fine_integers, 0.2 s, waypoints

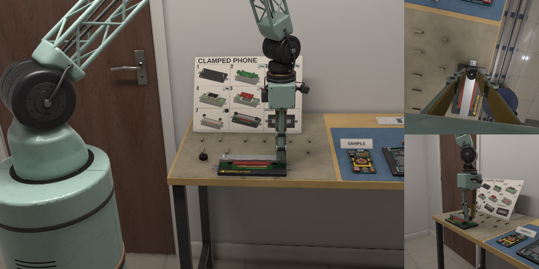R 501 -546 74, 0 0 -100, -100 -4 0, 38. Base. Camera -931 -530 801, 89 15 -42, 14 -99 -6
50077,-54589,7426,22639,-21771,37,3811,0,0,0

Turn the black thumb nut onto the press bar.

50063,-54609,7419,25845,-17855,39,3815,6,-12,0
